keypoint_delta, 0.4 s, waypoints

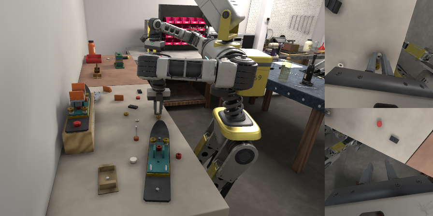R -37 303 1297, 0 100 0, -82 0 58, 34. L -6 495 1011, -1 100 0, 99 0 14, 16. Base. Camera 514, 1 42 91, 100 -3 0

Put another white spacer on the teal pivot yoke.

R500500500 L498434462487501498518501502 B500500500
